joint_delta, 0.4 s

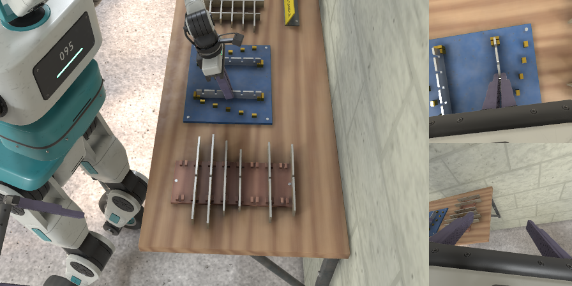R joints -21 46 66 136 -82 87 14, 360 -360 1077, 72 42 -55, 24 -89 -38, 128. L joints 52 72 -65 131 -122 84 78, 394 319 850, 27 10 -96, 35 -94 0, 5. Torso joints 351. Base. Camera 781 -628 1921, -26 56 -79, 92 40 -2

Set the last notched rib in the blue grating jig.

L516504474506490491509495 B500500500
